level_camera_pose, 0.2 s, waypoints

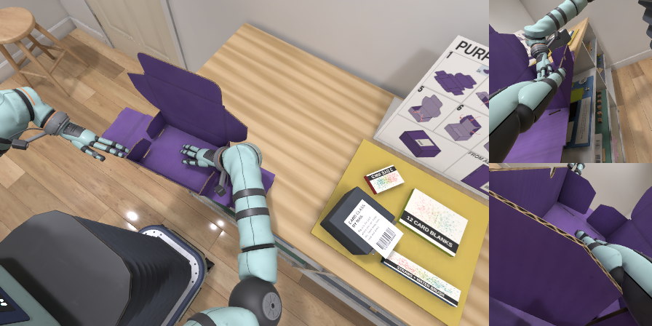R -112 656 247, -17 98 -5, -79 -11 61, 24, tips 47 87 62, 22 120 82, 4 128 86. L -391 604 260, 17 94 -28, -98 20 8, 23, tips 46 -87 63, 22 -120 82, 2 -126 89. Base. Camera 1440, 1 93 38, 100 -1 0
R472664312483598495421489561024t500500500i500500500m500500500 L402651315517594472402520508023t500500500i500500500m500500500 B500500500

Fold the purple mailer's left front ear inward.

R472667311484598490420493560009m500485514 L405650311513590459401517505026m501495495
